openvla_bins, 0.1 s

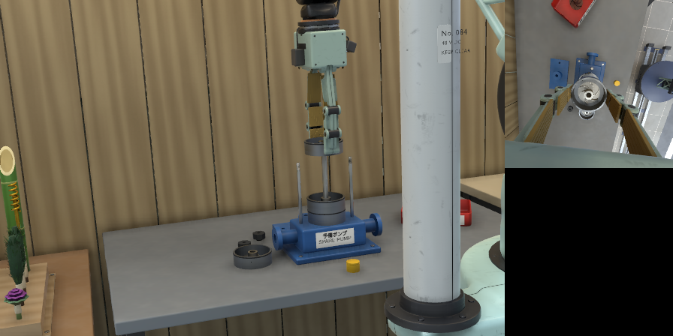R 159 -63 1547, 6 98 21, 25 19 -95, 85. Camera 536, -6 -97 -21

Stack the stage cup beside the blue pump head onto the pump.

129 142 131 128 128 128 109
